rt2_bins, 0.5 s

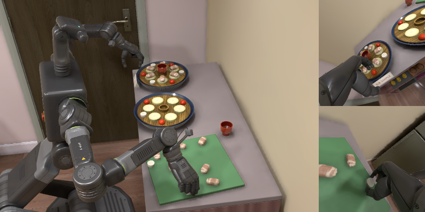R 388 -538 29, 0 0 -100, 37 -93 0, 19, tips 15 23 124, 15 71 125, 6 44 74, -10 40 66, -21 39 60. L 400 294 119, 0 0 -100, -97 26 0, 62, tips 15 -8 124, 24 -85 126, 6 -86 126, -10 -40 66, -22 -39 60. Base. Camera 54 -1394 1063, 22 78 -58, 95 -31 -5

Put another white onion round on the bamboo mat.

0 128 127 137 128 128 128 255 128 131 128 128 123 127 128 128 124 128 128 126 128 128 125 128 128 128 128 128 128 89 128 128 128 128 128 128 128 128 128 128 128 128 128 128 128 128 128 128
